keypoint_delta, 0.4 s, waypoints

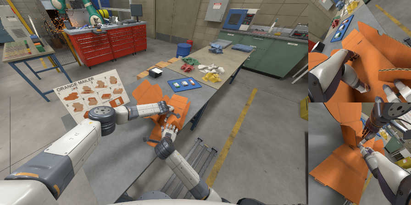R 77 647 310, 5 99 13, 33 -14 93, 28, tips 56 104 75, 27 144 96, 5 149 107, -17 144 98, -40 123 85. L 117 644 495, 1 100 3, -54 3 -84, 96, tips 16 10 122, 21 -106 124, 4 -107 125, -12 -107 122, -28 -103 103. Base. Head -2 45. Camera 1460, 0 70 71, 100 0 0

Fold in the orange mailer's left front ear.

R500513540498501496511500500t500500500i500500500m499504495r500501499l500501499 L502507499499500498500502498t502498500i500500500m502502501r500500500l499499499 B500500500
